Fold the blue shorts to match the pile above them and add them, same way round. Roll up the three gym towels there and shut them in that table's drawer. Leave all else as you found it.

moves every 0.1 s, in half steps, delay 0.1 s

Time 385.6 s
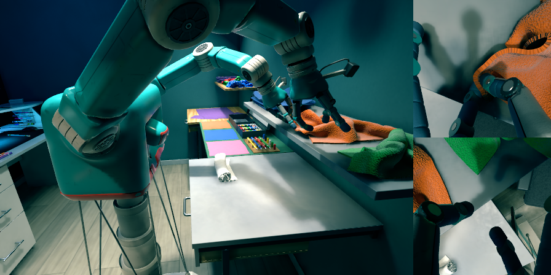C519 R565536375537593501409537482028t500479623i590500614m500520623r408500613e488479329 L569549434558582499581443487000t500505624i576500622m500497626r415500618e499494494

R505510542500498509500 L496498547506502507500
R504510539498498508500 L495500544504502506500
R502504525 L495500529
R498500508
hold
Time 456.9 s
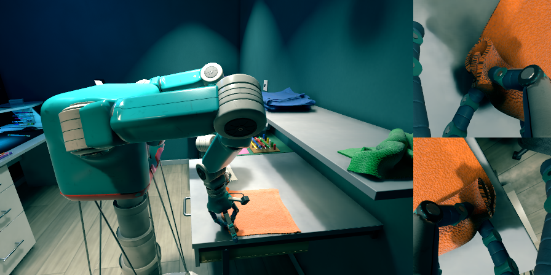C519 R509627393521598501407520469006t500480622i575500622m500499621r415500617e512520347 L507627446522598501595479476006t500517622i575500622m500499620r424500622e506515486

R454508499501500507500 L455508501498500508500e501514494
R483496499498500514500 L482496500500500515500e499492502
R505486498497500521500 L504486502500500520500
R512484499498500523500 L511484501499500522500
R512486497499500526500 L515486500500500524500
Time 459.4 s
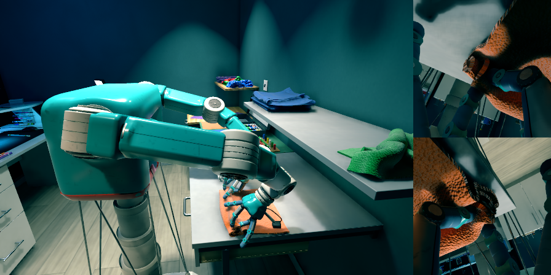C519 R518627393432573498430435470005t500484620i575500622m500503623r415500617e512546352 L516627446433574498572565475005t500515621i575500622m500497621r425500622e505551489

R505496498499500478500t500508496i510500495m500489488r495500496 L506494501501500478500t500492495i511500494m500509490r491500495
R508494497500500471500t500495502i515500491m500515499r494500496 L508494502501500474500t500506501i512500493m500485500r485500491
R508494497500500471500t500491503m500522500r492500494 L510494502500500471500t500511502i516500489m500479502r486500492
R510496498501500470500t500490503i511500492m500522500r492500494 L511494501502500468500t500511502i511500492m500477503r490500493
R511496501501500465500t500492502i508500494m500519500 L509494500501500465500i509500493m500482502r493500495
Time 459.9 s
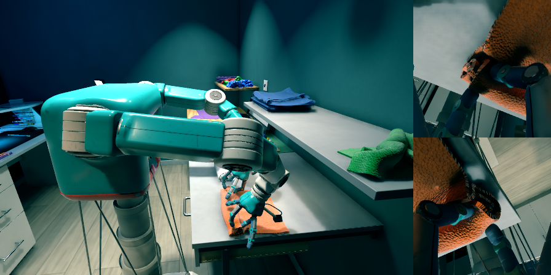C519 R520627392449586497418451470027t500477623i589500614m500518622r408500612e512539348 L518627446450586498584549476027t500523622i590500614m500482622r410500613e507543494

R509494500501500465500t500498501m500507501 L509494500501500465500t500502501m500494501r495500496
R509494500503500466500t500501500m500500501 L511494501501500465500t500499500m500501500
R509494500503500466500t500507497m500492498e498454495 L509492500502500468500t500495498i499500500m500508498
R507492499502500468500t500515494i496500503m500481493r501500501e499452506 L507490499501500470500t500488496i497500503m500517494r504500503e503476499
R506490501501500470500t500517492i495500504m500477490r504500503 L505490498500500467500t500486494i495500504m500520491r505500504
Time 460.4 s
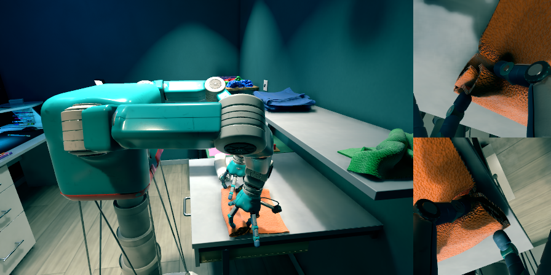C519 R524627392480598499407481469034t500477622i596500609m500524622r406500610e512527344 L522626446479598500595520476034t500524622i595500609m500476622r405500609e508530497

R504488500502500468500t500509496i495500504m500488495r506500505 L503488499500500467500t500492497i495500504m500511496r505500504e495434464
R498472499502500468500t500501501i495500504m500499501r506500504 L498470499501500470500t500499501i493500505m500502501r505500504
R488454497499500469500t500497504i495500504m500505504r505500504e490444502 L489454499501500470500t500502503i496500503m500496504r505500504
R471464500498500471500t500497503i494500504m500506504r505500503e493464497 L472466503501500470500t500502502m500495503r506500504e483434461
R456488499500500471500t500499502i495500503 L455488501504500473500t500501501i503500498m500497502e488464468
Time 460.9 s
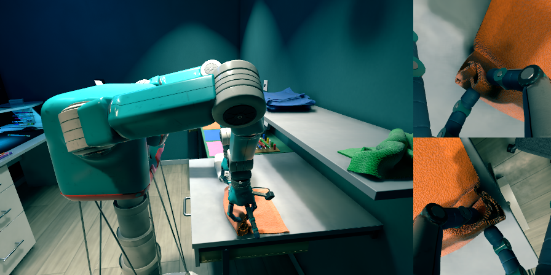C519 R524620392510600499405509469014t500486620i588500615m500513619r413500616e510513346 L522620446510599500597490476016t500516621i585500618m500487620r412500615e505512490

R452498499502500472500i498500501m500502502r500500499 L449498500503498475500t500500501i505500496m500498502r501500501e495490478
R455498501503500475500t500489502i511500492m500510503r490500493 L453498500500498476500t500507502i511500491m500492503r489500492e501508489
R471498504503500484500i511500492r489500492 L472496498499500484500t500510502m500490502r490500493e503512499
Ri509500493r491500493 L490496498499500493500t500508501i509500492r492500493
R500498500
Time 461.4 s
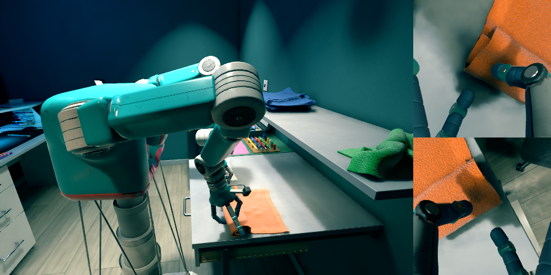C519 R514620392530596501409528469034t500476623i594500611m500523623r406500611e511514346 L513619446530596501593472476033t500524623i592500613m500478623r407500611e504508486

L500498500i503500497
Li503500497
hold
R502502501t500496500m500504500 L500504500t500504500m500496500
R505512503499500497500 L503512499501500498500
R510518502500500496500 L504518497500502496500
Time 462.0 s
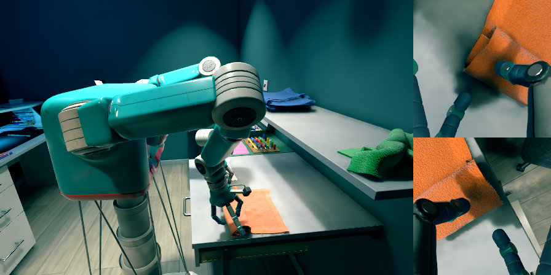C519 R515620392529596501409528469039t500474623i596500609m500526623r405500610e511515346 L513620446530596501593472476039t500526623i592500612m500474623r404500608e504509486

R510518502500500496500 L506520496500502496500
R511520501 L508522497
R509522500500500500500 L507524499500500500500
R508524502501500503500 L506524501500500504500e504520497
R508526502500500504500 L506524501e503518495
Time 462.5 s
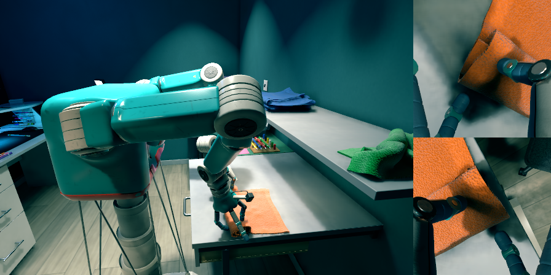C519 R518626393532595501410530469045t500471623i596500609m500529623r405500610e512520347 L515626445532595501592470475045t500529623i592500612m500471623r404500608e506516485

R506518501500500504500 L507518499499500502500e502516492
R500506500 L503508499499500502500e501506498
R498500499 Le501504503
hold
hold
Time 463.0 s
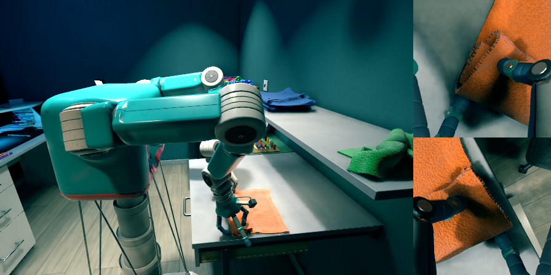C519 R519630393529596501409528469045t500470623i596500609m500529623r405500610e512523348 L516630445529596501593472475045t500529623i592500612m500471623r404500608e506518484

hold
Rt500505500m500495500 Lt500495500i504500496m500505500
hold
Rt500505500m500495500 Lt500495500m500505500
Rt500505500m500494500 Lt500494500m500505500
R498500499t500505500m500494500 Lt500494500m500505500
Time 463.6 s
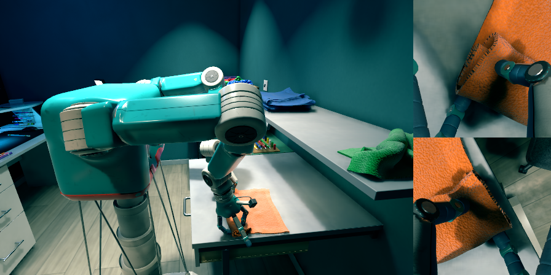C519 R519630393529596501409528469037t500474623i596500609m500525623r405500610e512523348 L516630445529596501593472475038t500526624i592500612m500475623r404500608e506518484

Rt500506500m500494500 L497500501t500494500m500505500
Rt500506500m500494500 L499502502t500493499m500505500
R500502500t500507499m500494499 Lt500497499m500506500
Rt500502499m500493499 Lm500506500
R498500499m500493499 Lm500506499
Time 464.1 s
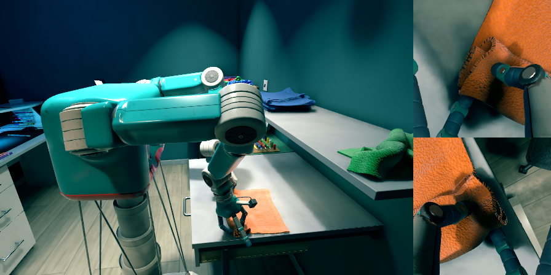C519 R519630393529596501409528469026t500479624i596500609m500519624r405500610e512524348 L517630445529596501593472475027t500522624i592500612m500481624r404500608e506519484

R498500499m500493499 Lm500507499
Rm500494499 L499502502m500507499
R500502500m500494499
Rm500495500 Lm500506499
Rm500495500 L499502502m500506499
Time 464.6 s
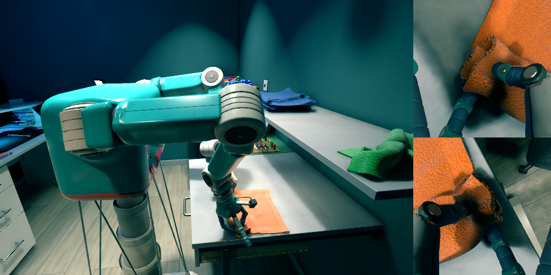C519 R519631393529596501409528469019t500478624i596500609m500511623r405500610e512524348 L516630445529596501593472475022t500523624i592500612m500488624r404500608e506519484

R498502499m500494500 Lm500506499
Rm500493499 Lm500506499
Rm500492501 Lm500503499
Rm500491500 Lt500485494i503500498m500518489r502500502
Rt500509497m500487494r499500499 Lt500474486i501500500m500531475r504500503
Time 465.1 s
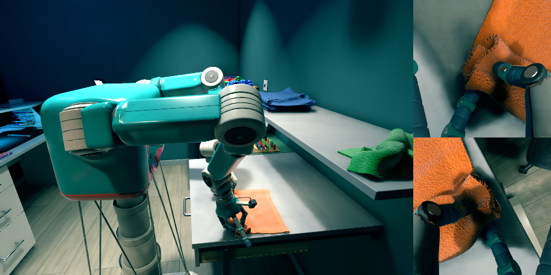C519 R519631393529596501409528469016t500477624i596500609m500507625r405500610e512524348 L516630445529596501593472475019t500523624i592500612m500491624r404500608e506519484

Rt500521490i498500502m500474478r501500501 L499504502t500469479i497500502m500535465r505500504
Rt500530482i495500504m500465462r504500503 Lt500472481i494500505m500530469r505500504
Rt500531479i494500505m500465459r506500505 Li494500504m500529470r505500504
Rt500530480i495500504m500467462r506500504 Li497500502r505500504
R499502497i495500504m500467463r505500504 Li498500501r506500504
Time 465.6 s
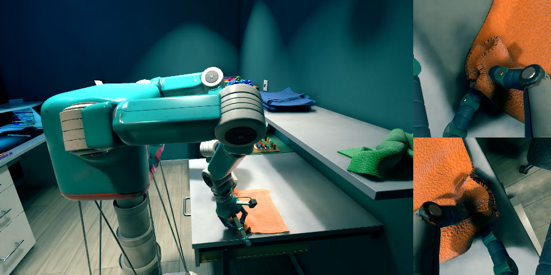C519 R519631393529596501409528469006t500481623i592500612m500500622r408500613e512524348 L517631445530596500593471475006t500518622i587500616m500499620r410500613e506519484

Rt500529481i495500504r506500504 Li496500503r506500504
Ri494500504r506500504 Li495500503r506500503
Ri497500502r504500503 Li497500502r506500503
Rr504500503 Li499500500r506500503
Ri498500501r503500502 Li499500500r505500503
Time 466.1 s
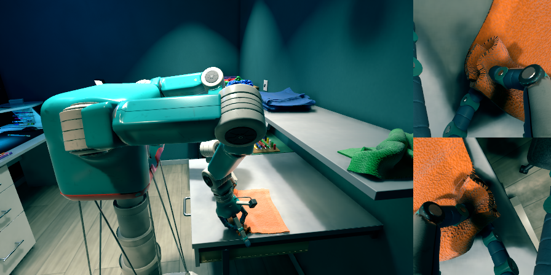C519 R519631393529596501409528469006t500481622i585500618m500500622r414500617e512524348 L517631445530596500593471475006t500518622i582500619m500499620r418500618e506519484

R499504497r501500500
Ri497500501 Li497500502r504500502
Ri497500502 Li496500502
Ri496500502 Li497500501
Li499500500
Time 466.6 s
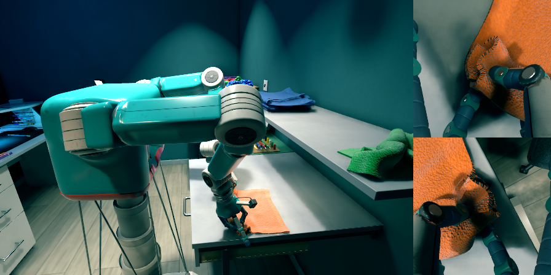C519 R519631393529596501409528469006t500481622i581500619m500500622r418500619e512524348 L517631445530596500592471475006t500518622i579500621m500499620r424500622e506519484

R491496496i498500501 L492498503i498500500
R480484495498500504500i498500501 L480486504502498505500i498500501
R469476495497500505500 L471476504501498507500
R467472496499502506500 L471472506502498505500
R461480497 L464482505500498504500m500529471
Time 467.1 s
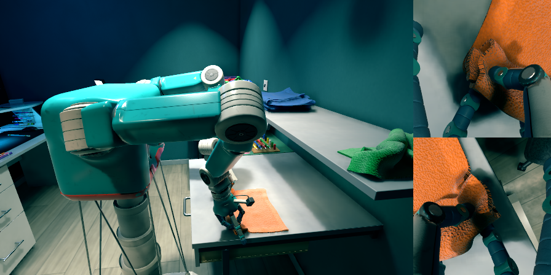C519 R516628393527596501409526468005t500481622i578500621m500500622r419500620e512522347 L513628445527596501593474475005t500518622i576500622m500499619r425500622e506516485

R453496498499500502500 L454498503e500502496
R445512499499500502500 L446512503501498503500
R444516498499500502500 L443516504503500504500
R457508498498500508500 L457508502500500509500
R484496497498500519500 L483496503500498518500
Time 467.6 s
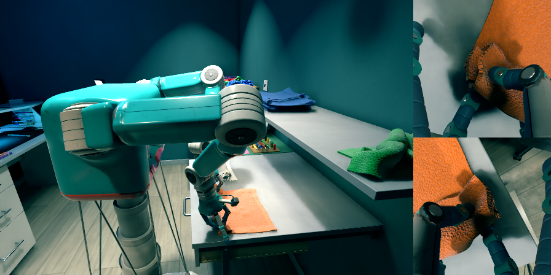C519 R503629393525597501408524469005t500481622i577500621m500500622r419500620e512525348 L501628446524597501594477475005t500518622i575500622m500499619r425500622e506518484

R504486497497500525500 L503486504500498524500e496474505
R511484496499502526500 L510484502499500526500
R512486497498502528500 L514484502499500526500
R517488497496500531500 L519488502500498529500
R523488498498500532500t500527482 L522490504498498532500
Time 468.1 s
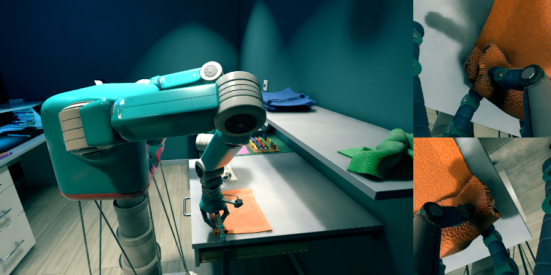C519 R502626393503600500405503469005t500482622i577500621m500501622r419500620e512517348 L500626446503600501597497476005t500517622i575500622m500499620r425500622e505513486

R525488498500500533500 L522490504499500535500
R523490498498500532500 L521492503500500533500m500530470
R521496497498500532500 L521496503498500532500t500475483
R522498499499500530500 L522498504499500530500
R522498499499500530500 L522498504499500530500m500530469
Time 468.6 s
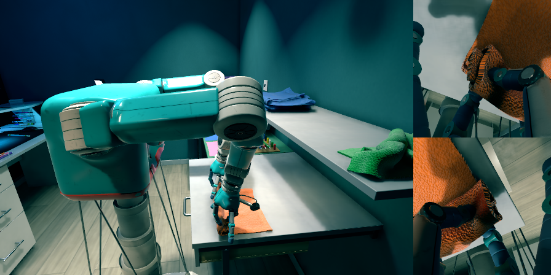C519 R508624393473596498409474469005t500483621i577500621m500501623r419500620e512521344 L505624445473596500593526476005t500516621i575500622m500498620r425500622e507524498

R521500497497500530500 L522500501500500529500
R521502497498500528500e503542512 L522504501501500527500
R523504498499500526500e502540519 L522506504499500526500
R522506499499500526500 L522506504499498526500
R523508498499500526500 L522508504501498527500
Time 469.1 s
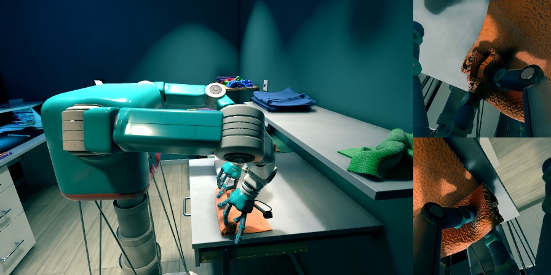C519 R513625393449586498419451469005t500484621i577500621m500502623r419500620e512533345 L511625445449586499583550475004t500516621i575500622m500498620r425500622e507538497

R526512497499500526500 L525512503501500527500
R521510497499500522500m500464461 L522508501500500520500t500476484
L510504502499500511500
Rt500524484
hold
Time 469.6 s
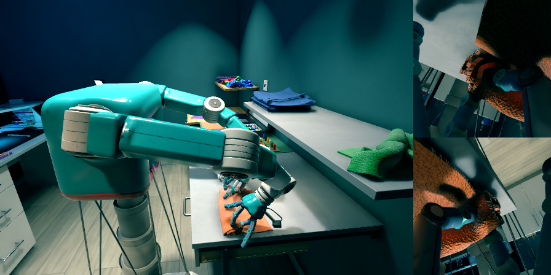C519 R518627393433574498430436470005t500485621i577500621m500503623r419500620e512546352 L516627445433574498572565475004t500515621i575500622m500498621r425500622e505551488

hold
R505496498499500488500t500522486i501500499m500467467r495500497 L503496504501500487500t500479486i502500499m500527473r498500499
R507494499499500478500t500510495i509500495m500486486 L507494503502500477500t500491495i510500495m500509490r490500495
R510494498500500476500t500495501i512500493m500513498r490500493 L509492504501500474500t500505501i517500490m500485501r482500489
R510496498499500473500t500489502i511500493m500523500r487500490 L508494502502500472500t500511502i515500490m500476503
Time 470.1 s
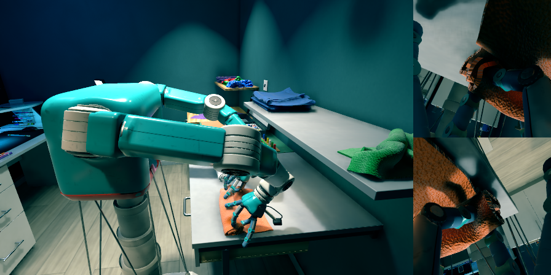C519 R519627393439579498425441470006t500484621i579500620m500504623r417500619e512542350 L517627445439579498577559475005t500516621i578500621m500497620r422500621e506547491

R512496497499500469500t500487502i510500493m500524500 L513494501502498468500t500512502i512500491m500476503r489500492
R512494499502500468500t500491502i509500493m500519501 L511494501500498467500m500480502r493500495
R512494499503500466500t500497501m500507501 L511494501501500465500t500502501i505500495m500493501
R512494499501500465500t500501500m500500501 L512494499501500465500i502500498m500500501
R511494501501500465500e499456497 L510492498502500468500t500495499m500509498
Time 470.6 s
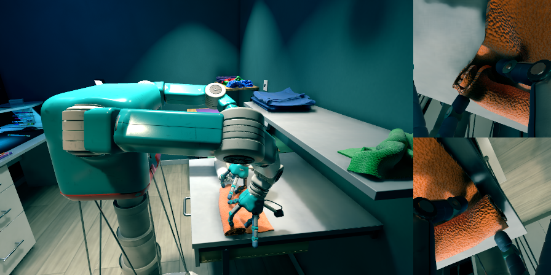C519 R523627392464593498412465469045t500471623i595500610m500529623r404500609e512532345 L521627446465594499591534476045t500528623i595500610m500470623r404500609e508535497

R509492500502500468500m500498500e501454503 L509492500502500468500t500487495i499500501m500519493r502500502
R506490501502500468500 L506492501502500468500t500485494i496500503m500522491r505500504
R506486501502500468500 L504486500502500468500t500492497i495500504m500511496r507500505e495444478
R500468500502500468500 L498468499501500470500t500499501i494500504m500501501r506500505e489426471
R488452497501500470500 L489450499501500470500t500503503i495500504m500496504r506500504e482412463
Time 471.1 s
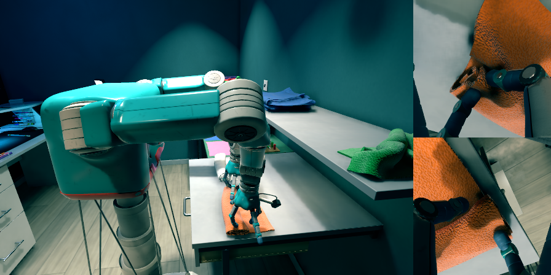C519 R527625393494600499405494469041t500473623i596500609m500527623r404500609e512520346 L524625446495600501597505476011t500514618i590500613m500490617r410500613e507521494

R466462497499500469500e491454500 L469460501502500468500m500495503r505500504e478422457
R447486500499500469500e498492495 L446486501502500468500i498500501m500496502r501500501e484456459
R442498502502500468500 L438498500501500470500t500510502i507500495m500487503r492500494e490482464
R446498501504500469500 L443500500502500472500e495500469
R468496503502502481500 L466496497500498482500i509500493r494500495e499504484
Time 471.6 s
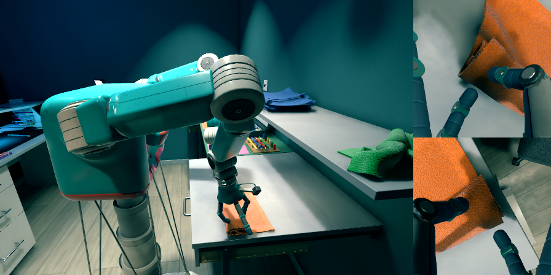C519 R517619392524597500408523469041t500473623i596500609m500527623r404500609e510512346 L515619446525597502594476475024t500519622i586500617m500482621r412500616e503505484

R490496502501502494500 Lr496500497
R499498502 Lr497500497
L500500500500500500500i503500497
Li503500497r497500497
Li503500497r498500498
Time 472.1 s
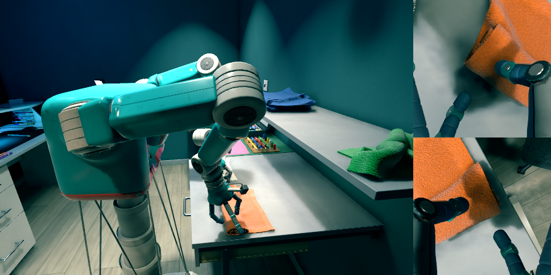C519 R513618393532595500410531469041t500473623i596500609m500527623r404500609e511514346 L511618446533595502592469476040t500526623i594500611m500473623r406500610e503506481

R500500500t500497500m500503500 L500498500t500504500i502500498m500496500
R501508503502500496500 L504508502499504497500
R501516503501500494500 L508518502501508494500m500497500
R502520505502500492500 L511522501501508494500i502500498
R502522505502500492500 L511522501501506494500
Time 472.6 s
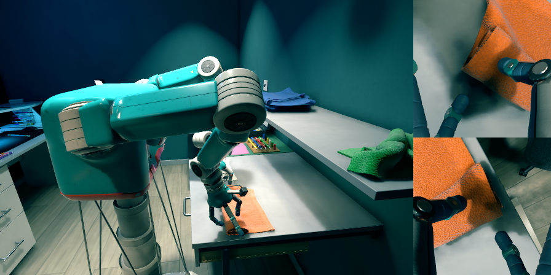C519 R514621393535594501411534470046t500470623i596500609m500530623r404500609e511517347 L513621446535594500590466473047t500530623i593500612m500470623r404500608e503508482

R503524504501500498500 L509522500499504497500i502500498e504522495
R506524501 L507524499499502502500i502500498
R507524499500500504500 L509524500500500504500i502500498
R507524499 L506522501500500504500
R504514500499500502500 L504512500
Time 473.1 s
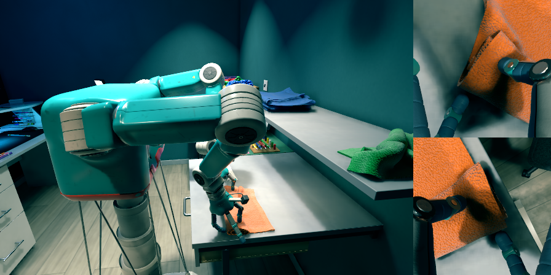C519 R516629394535594501411534470047t500470623i596500609m500530623r404500609e512524348 L516628446535594499590467471047t500530623i591500613m500470623r404500608e505515481

hold
Rt500499500
hold
Rt500504500m500495499 Lt500496500i506500495m500504500
Rm500494499 Lt500495500m500505500
Rt500504500m500495500 Lt500495500m500505500
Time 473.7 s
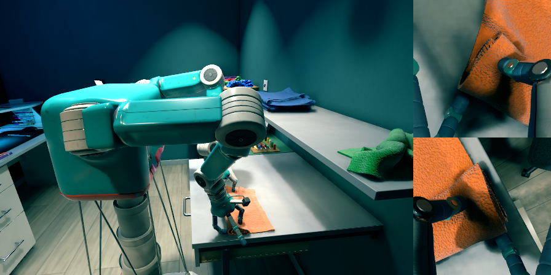C519 R516630394535594501411533470043t500472623i596500609m500528623r404500609e512525348 L516630446534594499590467471045t500529623i592500612m500471623r404500608e505516481

Rt500505500m500496500 Lt500495500m500505500
Rt500505500m500496500 Lt500494500m500505500
R498500499t500505500m500495500 Lt500494500i501500499m500505500
Rt500505500m500495500 L497500501t500494500m500505500
R500502500t500505500m500495500 Lt500493499m500505500
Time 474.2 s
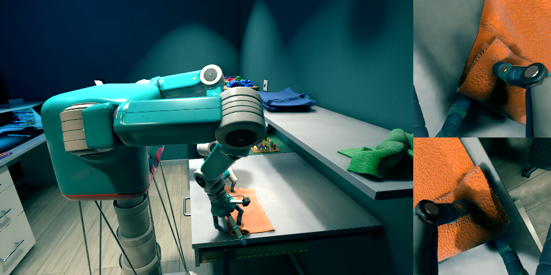C519 R516630394535594501411533470031t500477623i596500609m500521623r404500609e512525348 L516629446535594499590467471031t500523624i596500609m500478623r404500608e505516481

Rt500506500m500495500 L498502499t500493499m500505500
R498500499t500506499m500495500 Lt500493499m500506500
Rt500502499m500495500 Lt500499499m500506500
Rm500495500 Lm500506500
R498502499m500494500 L499502502m500506500
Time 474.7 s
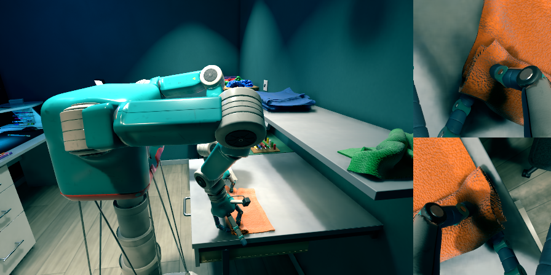C519 R517630394535594501411534470022t500480624i596500609m500515623r404500609e513525348 L516630446535594499590467471022t500520624i595500610m500485624r404500608e505517481

Rm500494500 Lm500507499
Rm500494499 Lm500507499
Rm500493499 Lt500498499m500507499
R501502498t500502499m500493499 Lm500507499
Rm500493499 Lt500492497i501500499m500510495r500500501
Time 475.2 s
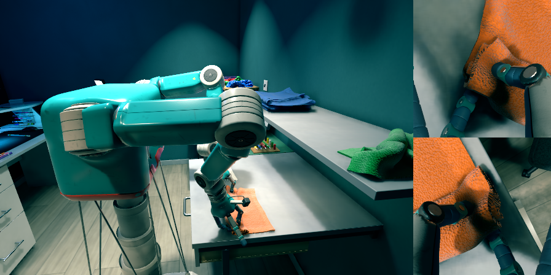C519 R516630394535594501411534470018t500479624i596500609m500510624r404500609e513526348 L516630446535594499590467471019t500523624i595500610m500491624r404500608e505517481

Rt500502499m500491501 Lt500479490i499500501m500525482r503500503
Rt500507497m500487496 Lt500470482i496500503m500535467r505500504
Rt500520491i498500502m500474480r502500502 Lt500470480i494500505m500535465r507500506
Rt500530483i495500504m500464462r505500504 L500502500i494500504r506500505
Rt500532479i493500505m500464458r507500505 Li495500504r504500503
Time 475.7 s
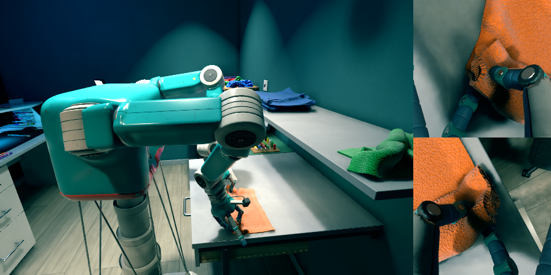C519 R517630394535594501411534470011t500479623i595500610m500503624r405500610e513526348 L516630446535594499590467471009t500518622i591500613m500496621r410500614e505517481

Rt500530480i494500504m500464460r506500504 Li494500504m500533467r504500503
Ri495500504r505500504 Li494500504
R498502499i494500504r506500504 Li496500502
Li497500502r502500501
R499502497i494500503r506500504 Li497500502
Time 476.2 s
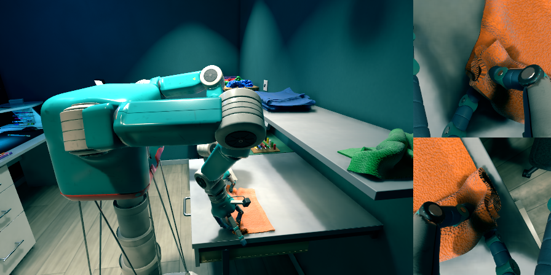C519 R517630394535594501411534470009t500481622i586500617m500504624r414500617e513526348 L516630446535594499590467471009t500518622i583500619m500496621r414500617e505517481

Ri494500503r506500503 Li496500502
R499502497i494500503m500463461 Li499500501r503500502
Ri494500503r504500502 L499502502i499500500r504500502
Rr504500502
Rr504500502 Li501500499
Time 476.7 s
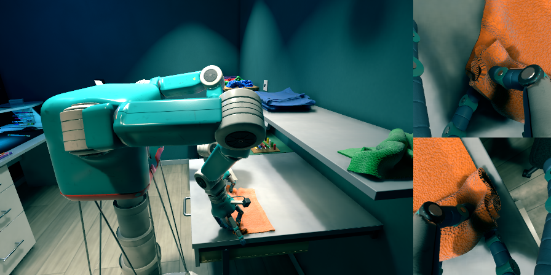C519 R517631394535594502411534470009t500481622i577500621m500504624r421500620e513526348 L516630446535594499590467470009t500518622i580500620m500496621r417500619e505517481

Li498500501r504500502
Li497500501r505500502
R496500498 L499500502
R488490497498502504500 L488492501500498504500i498500501r504500502
R478480496498502508500 L477480502501496507500i498500501
R473472496498502510500 L471474502501494507500
R472472498498500508500 L469474501501494507500r502500501
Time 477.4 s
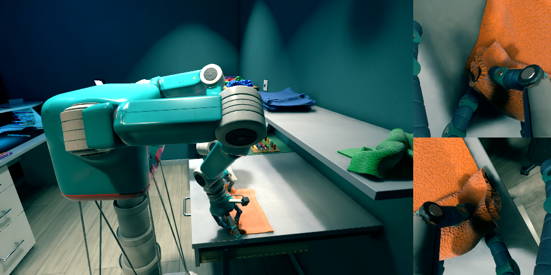C519 R514629394532595501410531470009t500481622i576500622m500504624r424500622e512524348 L514628446532595500591469471009t500518622i577500622m500496621r423500621e505515481

R462488500500500504500 L463490503499496506500e498492499
R453504500500500504500 L453506500e502510492
R449514500 L449514500501500503500t500473482
R452514499500500504500t500528482 L453512502500500504500
R474502499499500513500 L472502503500500513500
